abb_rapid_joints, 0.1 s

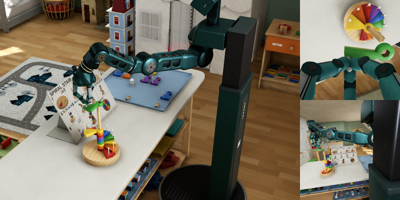R joints -62 93 32 -21 -90 -154, 406 540 346, 0 -2 -100, -87 -50 1, 0, tips 0 -9 152, 6 3 151, -6 3 152. Torso joints 506. Base. Camera -529 1862 1327, 37 -77 -52, -90 -43 1
MoveAbsJ [-62.4,92.8,31.9,-20.6,-90.4,-154.2], vmax, fine, tool0;
g_MoveTo 0.0;
Set_thumb [0.0,-9.1,151.8];
Set_index [5.7,3.3,151.5];
Set_middle [-6.0,3.5,151.8];
Set_torso [506.0];
Set_base [0.0,0.0,0.0];

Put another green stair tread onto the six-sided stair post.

MoveAbsJ [-61.4,92.9,31.4,-20.7,-90.0,-154.8], vmax, fine, tool0;
Set_thumb [0.0,3.4,144.9];
Set_index [-6.3,-6.7,143.5];
Set_middle [8.0,-8.6,141.7];
